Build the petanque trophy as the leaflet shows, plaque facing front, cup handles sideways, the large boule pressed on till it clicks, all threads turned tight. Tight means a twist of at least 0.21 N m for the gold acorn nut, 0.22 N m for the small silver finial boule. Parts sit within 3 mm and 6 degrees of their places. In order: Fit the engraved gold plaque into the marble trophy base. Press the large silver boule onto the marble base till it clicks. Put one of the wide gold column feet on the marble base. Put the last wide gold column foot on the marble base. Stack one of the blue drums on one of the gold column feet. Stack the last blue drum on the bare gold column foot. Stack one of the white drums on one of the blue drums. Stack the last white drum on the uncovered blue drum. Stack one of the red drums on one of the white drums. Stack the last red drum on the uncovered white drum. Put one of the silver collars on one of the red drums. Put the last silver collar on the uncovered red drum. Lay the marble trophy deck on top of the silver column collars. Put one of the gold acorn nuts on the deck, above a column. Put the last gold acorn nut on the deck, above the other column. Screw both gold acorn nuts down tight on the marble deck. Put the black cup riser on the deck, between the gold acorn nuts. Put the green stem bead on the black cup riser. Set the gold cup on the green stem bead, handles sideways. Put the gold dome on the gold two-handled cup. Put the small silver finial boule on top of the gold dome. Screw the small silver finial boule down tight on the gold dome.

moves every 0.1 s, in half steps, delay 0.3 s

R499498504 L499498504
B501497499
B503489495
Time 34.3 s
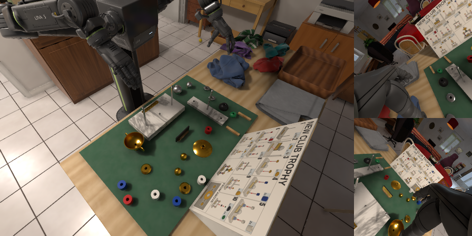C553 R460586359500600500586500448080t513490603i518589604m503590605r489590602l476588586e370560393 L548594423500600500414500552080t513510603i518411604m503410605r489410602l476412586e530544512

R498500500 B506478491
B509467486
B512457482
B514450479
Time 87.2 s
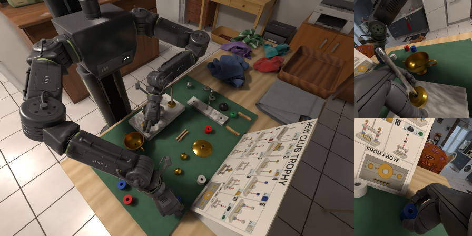C553 R503656281524596516555500416022t513521604i520555606m505555605r492534554l482533548e412588318 L469649358473596498494500600056t512495605i520428606m506423605r492466555l482467549e526599442

Rr500500498l500500498 Lm499503500
hold
Rr500500498l500501498 Lm499504501
Lm499504500
Lm499505500
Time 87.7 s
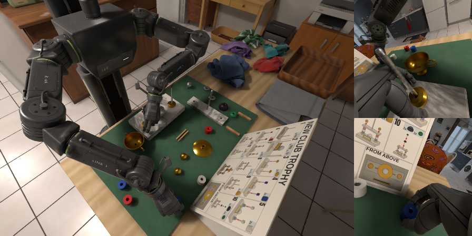C553 R503656281524596516555500416022t513520604i520555605m505555605r492534551l482533545e412588318 L469649358473596498494500600056t512495605i520428606m505424605r492466555l482467550e526599442

R499496504r499501498l500501499 L501498504m499505500
R497486510 L501478504m500505500
R497472521 L505454503
R496458543 L520426501500502500500m500501500
R492450570e479450495 L541410502500504498500m500498500
R491444596500498500500 L569404500499512494500
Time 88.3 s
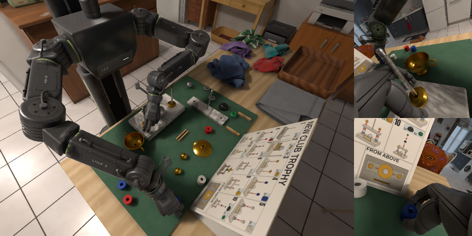C553 R503656281524596516555500416022t513520604i520555605m505555605r491535548l482534543e412588318 L469648358473596498494500600054t512495605i520428606m505428605r492466555l482467550e526599442

R488440617500494500500 L591410497499520490500
R488438627502488500500 L612432492496526486500
R489438633502482500500 L626462488496528486500
R489440635502476502500 L634496487496528484500
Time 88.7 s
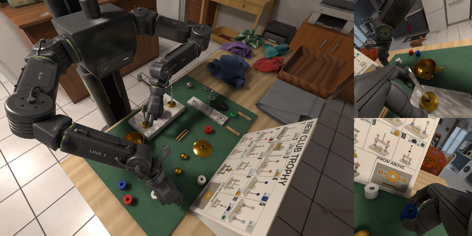C553 R502649289524596516555500416022t513520604i520555605m505555605r491535547l482534543e408581317 L474637358474597499496500600054t512495605i520428606m505428605r492466555l482467550e528591444

R489442637500474502500e489458506 L636524489496528484500
R491444639500472502500e495456509 L634544491496530484500
R491446639500472500500r500501499l500501500 L632554493496530484500
R492448641502472502500 L629560498495530482500
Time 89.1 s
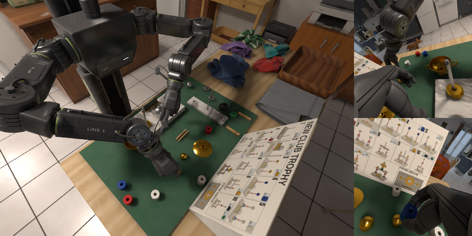C553 R500640309524596518561500421022t513520604i520555605m505555605r491535547l482534543e403574317 L492629357481598501510501599054t512495605i520428606m505428605r492466555l482467550e530587450

R490448641502472502500 L628562502495530482500
R492448641502472502500 L626560504495528482500
R492450641502472500500e527462520 L622556507496526484500e488530473
R494452640502472500500 L604546509498524486500
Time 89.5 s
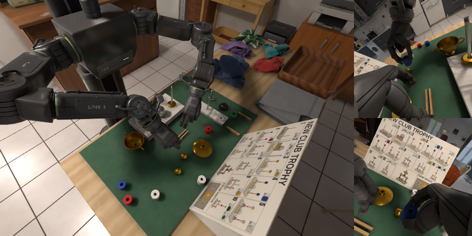C553 R499631330521596520572499430022t513520604i520555605m505555605r491535547l482535543e403568318 L513636355488599501526502597054t512495605i520428606m505428605r492466555l482467550e530593451

R492454643500472502500 L584536508498518488500
R492454643500472502500 L551522507499512490500
R494456642500474502500
R494460640502480500500e557462542 L508504503
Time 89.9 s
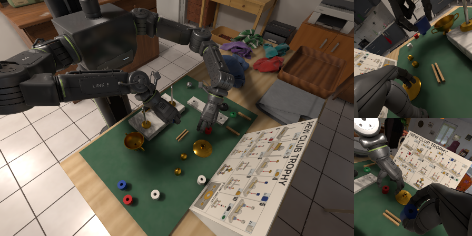C553 R498624351518596523581500441022t513520604i520555605m505555605r491536547l482535543e406562321 L533645356496600501540501592054t512495605i520428606m505428605r492466555l482467550e528598448

R495466636502486500500
R495476618
R495486594
R496492559
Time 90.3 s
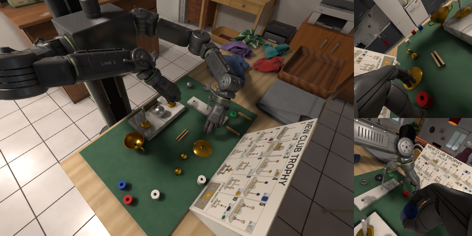C553 R497617373514596525588500452022t513520604i520555605m505555605r491536547l482535543e413556326 L540648357499600500545500589054t512495605i520428606m505428605r492466555l482467550e527600446

hold
R498498512
hold
hold
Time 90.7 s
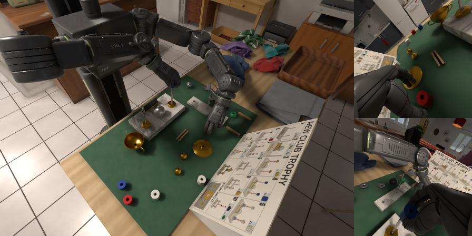C553 R497614389513596526589500455022t513520604i520555605m505555605r491536547l482535543e421552332 L540648357500600500545500589054t512495605i520428606m505428605r492466555l482467550e527600446

hold
hold
Rt503515496m500493497r500501500
R496500499 L496498499
hold
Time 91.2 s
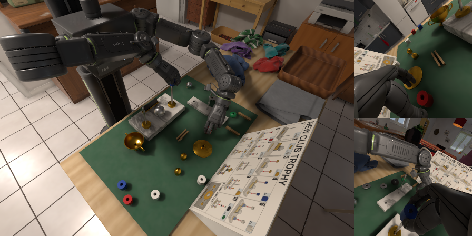C553 R497614390513596526589500455022t513520604i520555605m505555605r491536547l482535543e422552333 L540648357500600500545500589054t512495605i520428606m505428605r492466555l482467550e527600446

hold
R498500498
hold
hold
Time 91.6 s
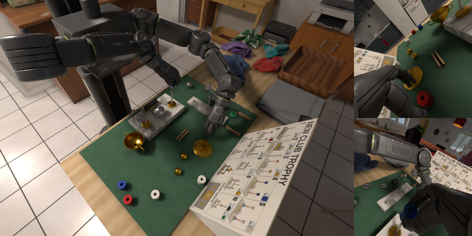C553 R497614390513596526589500455022t514520604i520555605m505554605r491536547l482535543e422552333 L540648357500600500545500589054t512495605i520428606m505428605r492466555l482467550e527600446

R498500500498500500500
R496502501496500501500t500515496
R496506501494500499500
R496510501
R496510501
R496512501498500500500
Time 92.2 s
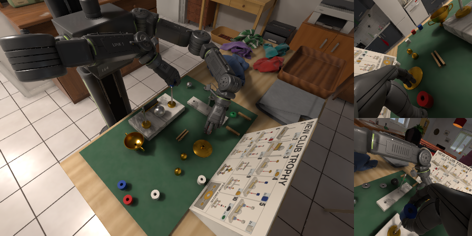C553 R497614390513596526589500455022t514520604i520555605m505554605r491536547l482535543e422552333 L540648356500600500545500589054t512495605i520428606m505428605r492466555l482467550e527600446

R496512501
R498512500
R498510500
hold
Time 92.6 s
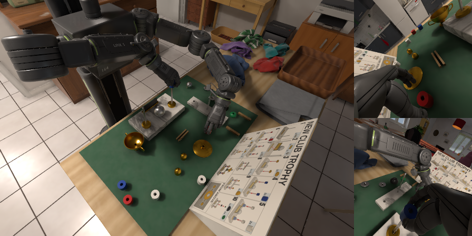C553 R496616389513596524589499455022t513520604i520555605m505554605r491536547l482535543e423552333 L540648356500600500545500589054t512495605i520428606m505428605r492466555l482467550e527600446

hold
hold
hold
R498514500
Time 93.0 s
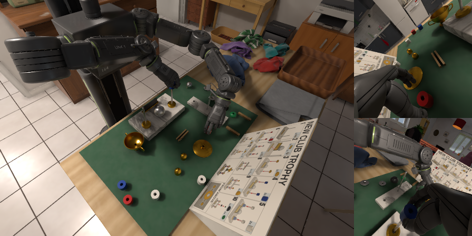C553 R496618389513596523589499455022t513520604i520555605m505554605r491536547l482535543e424553333 L540648356500600500545500589054t512495605i520428606m505428605r492466555l482467550e527600446

R498530500502500500500e510516497
R498552500504500499500e515530494
R498568500506500499500e519542491
R496578501
R496582501
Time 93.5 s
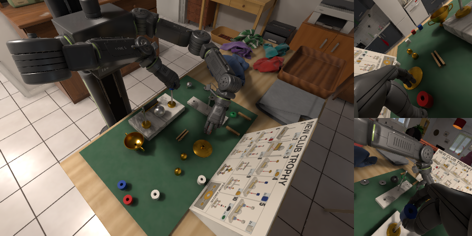C553 R496619389513596524589499455022t513520604i520555605m505554605r491536547l482535543e424554333 L540648356500600500545500589054t512495605i520428606m505428605r492466555l482467550e527600446

R496582501
R498578500
R498566500
R498552500e514536498
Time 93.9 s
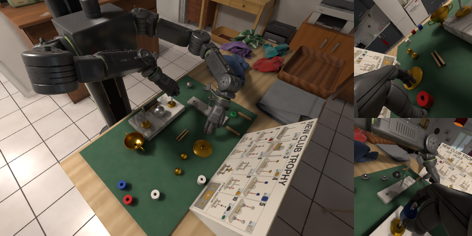C553 R496631389513596526590500455022t513520604i520555605m505554605r491536547l482535543e428561332 L540648356500600500545500589054t512495605i520428606m505428605r492466555l482467550e527600446

R496532501
hold
hold
hold
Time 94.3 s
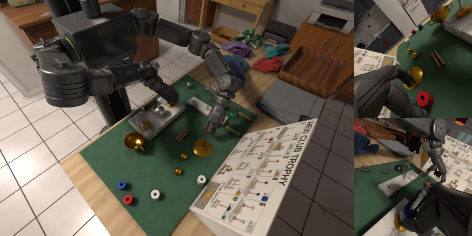C553 R496642389513596526590500455022t513520604i520555605m505554605r491536547l482535543e431570331 L540648356500600500545500589054t512495605i520428606m505428605r492466555l482467550e527600446

R498500500
hold
Rt501511498i499493498m500495498
Rt500504499i500498499m500498499
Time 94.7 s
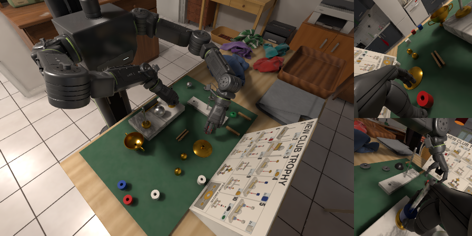C553 R496644389513596526589500455022t513520604i520555605m505554605r491536547l482535543e431571331 L540648356500600500545500589054t512495605i520428606m505428605r492466555l482467550e527600446

Rt500499500i500501500m500501500
Rt500499500i500501500m500502500
Rt500499500i500502500m500502500
Rt500498500i500502500m500502500
Rt500495500i500507500m500507500r500499501l500499501
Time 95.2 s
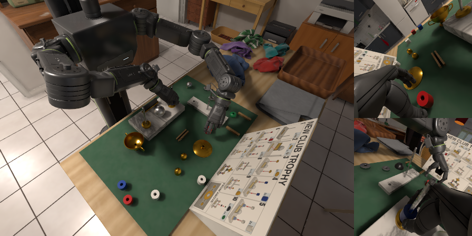C553 R496644389513596526589500455025t513518604i521556605m505555605r491536547l482535543e431571331 L540648356500600500545500589054t512495605i520428606m505428605r492466555l482467550e527600446

Rt500490500i499512500m500512500r500500503l500500502
Rt500489500i499513500m500514500r500499504l500499503
Rt500493500l501498505
Rr500498504
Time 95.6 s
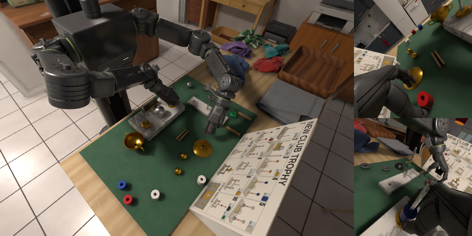C553 R496644389513596526589500455033t513515604i521561605m506561605r492536548l481535544e431571331 L540648356500600500545500589054t512495605i520428606m505428605r492466555l482467550e527600446

Rt500499500r500499504l500500502
R498496500i500501500r500499503l500500502
R498480500
R498462498r500500501
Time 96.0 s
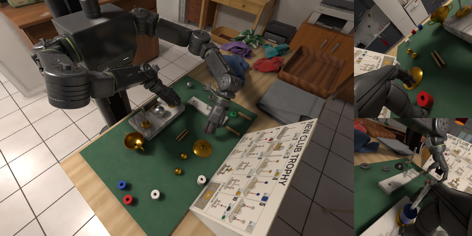C553 R496644389513596526589500455053t513506604i520572605m506572605r492534553l482533548e431571331 L540648356500600500545500589054t512495605i520428606m505428605r492466555l482467550e527600446

R496450486500496500500
R492446469500494500500
R485444437500488500500e427458468
R475444411500486500500e401458460
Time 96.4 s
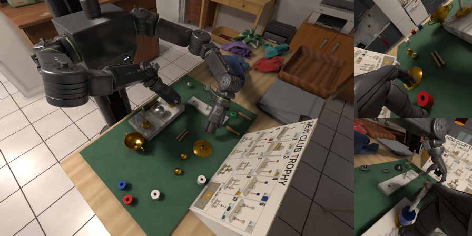C553 R496641389513596526589500455054t513506604i520573605m506573605r492534555l482533550e431569331 L540648356500600500545500589054t512495605i520428606m505428605r492466555l482467550e527600446

R468450387500482500500e382464454
R460460376500482500500e375474457
R453474369500480500500e373488461
R447488368500480498500e376500467
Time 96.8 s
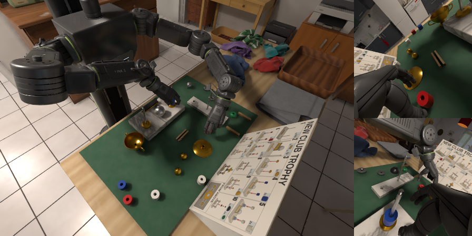C553 R494633380511596527592500461054t513506604i520573605m506573605r492534555l482533550e421563327 L540648356500600500545500589054t512495605i520428606m505428605r492466555l482467550e527600446

R443502369500480498500e378526467
R439514371500482498500e382552468
R437524372500482500500e389572471
R434532374500480500500e400572480
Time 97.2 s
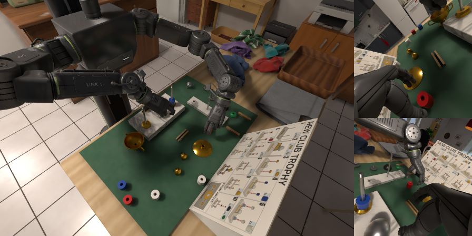C553 R487629359508596528596500471054t513506604i520573605m506573605r492534555l482533550e402560320 L540648356500600500545500589054t512495605i520428606m505428605r492466555l482467550e527600446

R432538376500480500500e411566488
R432542378498480500500
R430544381498480500500
R430544381498478500500
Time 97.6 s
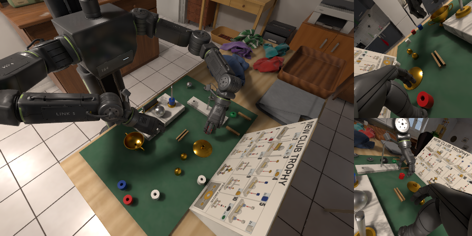C553 R478632339506595529598500480054t513506604i520573605m506573605r492534555l482533550e384569316 L540648356500600500545500589054t512495605i520428606m505428605r492466555l482467550e527600446

R430542381498478500500
R430542381498478500500
R433538382498480500500e490536499
R436536388500482500500e502530498
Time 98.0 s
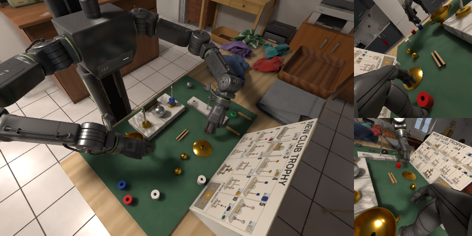C553 R467639320503595530600500491054t513506604i520573605m506573605r492534555l482533550e372579315 L539648356500600500545500589054t512495605i520428606m505428605r492466555l482467550e527600446

R444528403500484498500e510522497
R455522424498486498500
R471512452
hold
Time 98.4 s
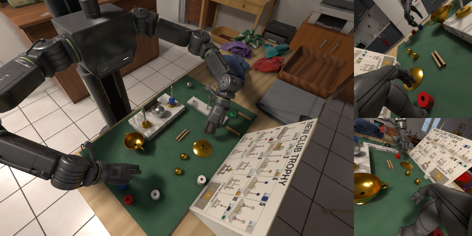C553 R457646302499595530600500501054t513506604i520573605m506573605r492534555l482533550e368585315 L539648356500600500545500589054t512495605i520428606m505428605r492466555l482467550e527599446

hold
hold
R500498502
hold
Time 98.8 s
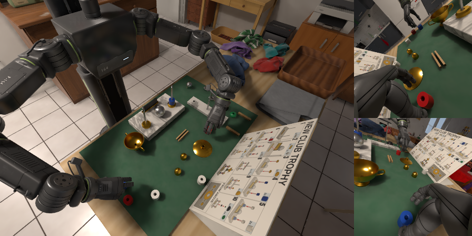C553 R453648294499596529600499506054t513506604i520573605m506573605r492534555l482533550e369587315 L539648356500600500545500589054t512495605i520428606m505428605r492466555l482467550e527599446

R500500502t500503500i500498500m500497500
R500514502500500502500t500505500i500496500m500495500
R501528504t500505500i500496500
R501538504t500505500i500495500m500495500
R501540504t500504500i500495500m500495500
R500532502t500504500i500495500m500495500
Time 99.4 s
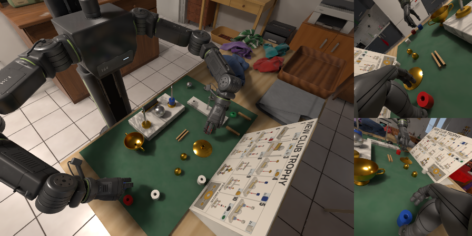C553 R453648293498596529600500506049t513508604i520571605m506570605r492534555l482533550e369587315 L539648356500600500545500589054t512495605i520428606m505428605r492466555l482467550e527599446

R500520502t500504500i500495500m500496500
R500510502t500504500i500495500m500496500
Rt500504500i500494500m500496500
Rt500504500i500494500m500496500
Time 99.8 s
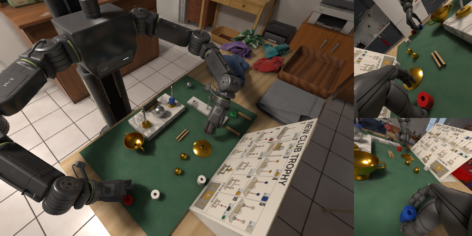C553 R453655294498596529600500506038t513514604i520565606m505564605r492534555l482533550e371590314 L539648356500600500545500589054t512495605i520428606m505428605r492466555l482467550e527599446

Rt500504500i500494500m500496500
Rt500504500i500494500m500496501
Rt500499500i500499500m500496501
Rm500495500
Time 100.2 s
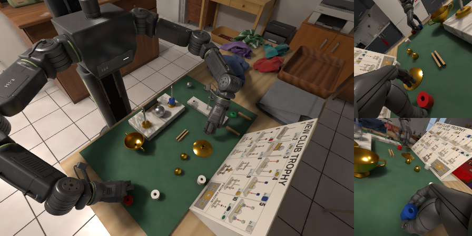C553 R453656293498596529600500506027t513518604i520558606m505559605r492534555l482533550e371590314 L539648356500600500545500589054t512495605i520428606m505428605r492466555l482467550e527599446

Rt500505499i500496499m500499499
Rt501512497i499493498m500498498r500500499l500500499
Rt500512498r500500497l501500498
Rt501512498m500496499
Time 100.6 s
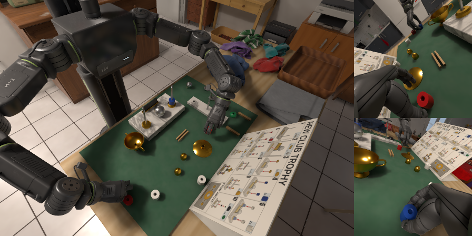C553 R453656293498596529600500506025t513517605i520556606m505555606r492534555l482533550e371590314 L539648356500600500545500589054t512495605i520428606m505428605r492466555l482467550e527599446

Rt501512498i499493498l501500498
R501498504i499492498r500500498l501500498
R501498506t502512497m499495498r500500498
Rr500500498l500500498
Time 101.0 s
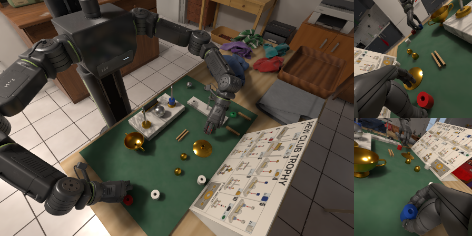C553 R453656293498596529600500506022t512520604i520555606m506555605r492534553l482533548e371590314 L539648356500600500545500589054t512495605i520428606m505428605r492466555l482467550e527599446

Rt502513497r500500498l500500498
Ri499491498r500500498
Rr500500498l500500498
Rr500501498
Rt502514496i498491497l500501499
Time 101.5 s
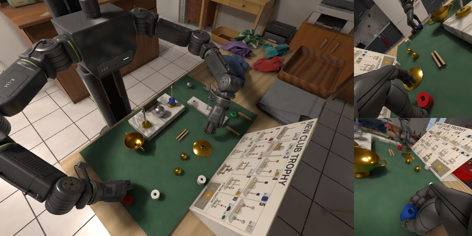C553 R453656294498596529600501506022t513520604i520555606m505555605r492534550l482533545e371590314 L539648356500600500545500589054t512495605i520428606m505428605r492466555l482467550e527599446

R501486506
R502464512t502515496i498490497r499501499
R506438529m500495498l500501499
R512418555r500501499e477464505 Le498502498
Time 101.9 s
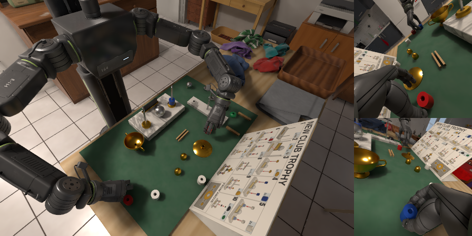C553 R453656294498596529600500506022t513520604i520555606m505554605r492534548l482533544e371590314 L539648356500600500545500589054t512495605i520428606m505428605r492466555l482467550e527599446

R518406580t502515496e477460505
R522402600r500501500e477458507
R526404613e485462506
R529408621e491464505
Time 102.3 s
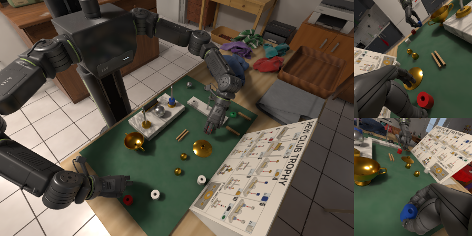C553 R454649297498596529600500506022t513520604i520555606m505554605r491535547l482535543e369588315 L539648356500600500545500589054t512495605i520428606m505428605r492466555l482467550e527599446

R530414627e501462504
R533420633
R534426637
R534432639
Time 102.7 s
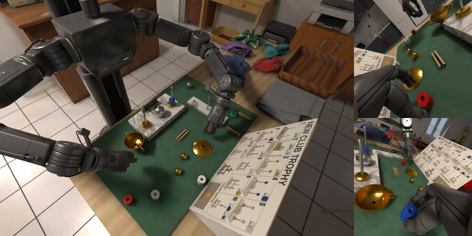C553 R458634313498596529600501506022t513520604i520555606m505554605r492536547l482535543e365581316 L539648356500600500545500589054t512495605i520428606m505428605r492466555l482467550e527600445

R534436639
R534442639e555448500
R532454627e557446502
R525468607
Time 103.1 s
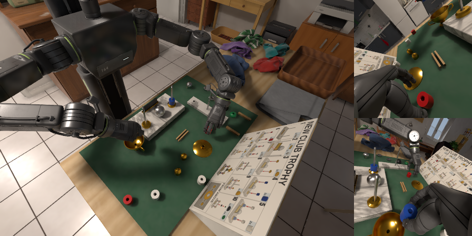C553 R463623333498596529600501506022t513520604i520555606m505554605r492536547l482535543e367575316 L539648356500600500545500589054t512495605i520428606m505428605r492466555l482467550e527600445

R517482578
R509490547
hold
hold
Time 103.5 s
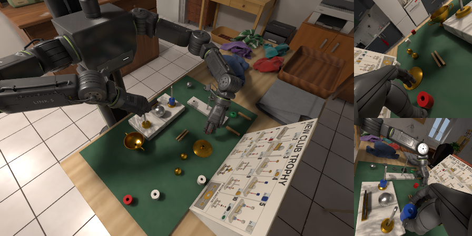C553 R468615352498596529600501506022t513520604i520555606m505554605r492536547l482535543e374567317 L540648356500600500545500589054t512495605i520428606m505428605r492466555l482467550e527600445

hold
hold
hold
R496502503502500500500
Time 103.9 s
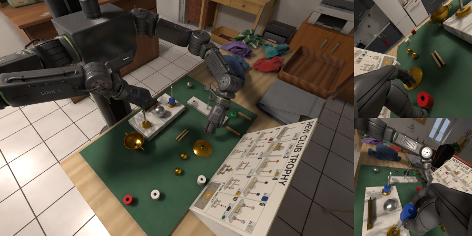C553 R469614358498596529600501506022t513520604i520555606m505554605r492536547l482535543e377565317 L539648356500600500545500589054t512495605i520428606m505428605r492466555l482467550e527600445

R494506501
R494508501
R494510501t501515496i498489496
R496512501
R498512502
R498512502
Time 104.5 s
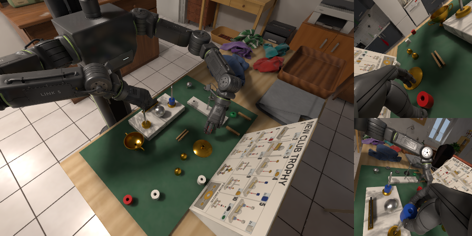C553 R469615358498595530600500506022t513520604i520555606m505554605r492536547l482535543e377566317 L540648356500600500545500589054t512495605i520428606m505428605r492466555l482467550e527600446

R498512502
hold
hold
hold
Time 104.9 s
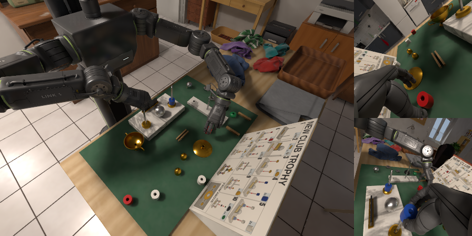C553 R469616358498595530600500506021t512520604i519555605m505554605r492536547l482535543e377567317 L540648356500600500545500589054t512495605i520428606m505428605r492466555l482467550e527600445

hold
hold
hold
R498514502
R498532502
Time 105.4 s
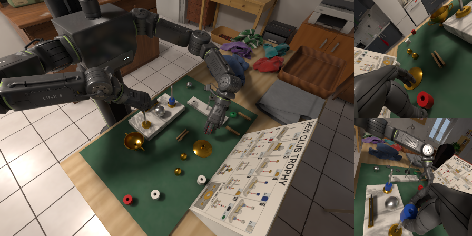C553 R469618358498595530600500506021t512520604i519555605m505554605r492536547l482535543e377567316 L540648356500600500545500589054t512495605i520428606m505428605r492466555l482467550e527600445

R498554502
R498568502
R498578502e519524493
R498582502e521524493
R498582502
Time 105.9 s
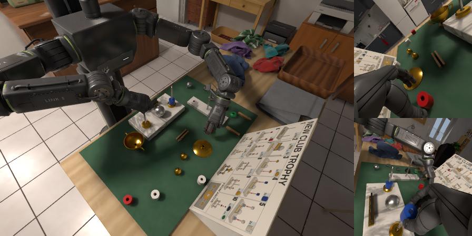C553 R469622358498595530600500506021t512520604i519555605m505554605r492536547l482535543e377569316 L540648356500600500545500589054t512495605i520428606m505428605r492466555l482467550e527600445

R498578502
R498566502
R499552504
R499532504
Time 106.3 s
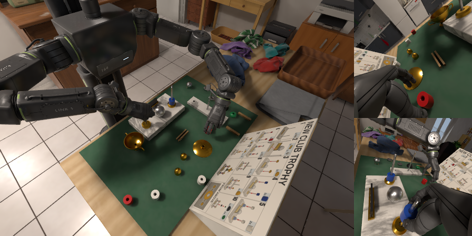C553 R469634358498595530600501506021t512520604i519555605m505554605r492536547l482535543e380572315 L540648356500600500545500589054t512495605i520428606m505428605r492466555l482467550e527600445

hold
Rt503515497m501495499
hold
hold
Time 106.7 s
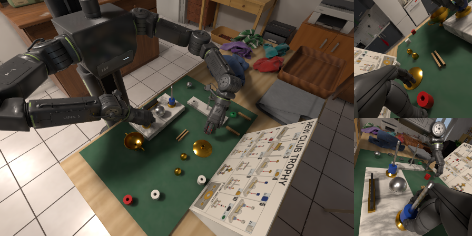C553 R469643358498595530600500506021t512520604i519555605m505554605r492536547l482535543e382576314 L540648356500600500545500589054t512495605i520428606m505428605r492466555l482467550e527600445

hold
Rt503512497i499492498m500496499
Rt501504499i500497499m500499499
Rt500499500i500501500m500501500
